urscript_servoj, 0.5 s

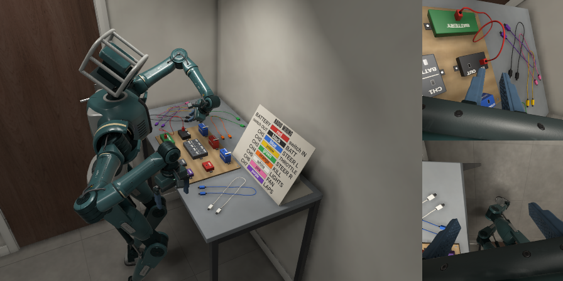R joints 113 102 -90 129 -78 111 -97, 260 -417 205, -1 1 -100, -81 -58 0, 110. L joints 116 28 -130 101 -59 106 -123, 351 246 148, -51 52 -69, 18 84 51, 25. Torso joints 395. Base. Camera 321 -1362 1109, 7 82 -57, 100 -9 -1
servoj([1.9803, 1.7844, -1.5642, 2.2536, -1.3641, 1.9407, -1.6854]) # right
rq_move(0) # right
servoj([2.0252, 0.4806, -2.2683, 1.7669, -1.0270, 1.8517, -2.1397]) # left
rq_move(198) # left
set_torso([0.395])
set_base([0.000, 0.000, 0.0000])

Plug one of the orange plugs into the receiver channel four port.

servoj([2.0720, 0.5021, -2.3578, 1.5469, -0.8767, 1.7856, -1.6117]) # left
set_base([0.000, 0.000, 0.0001])
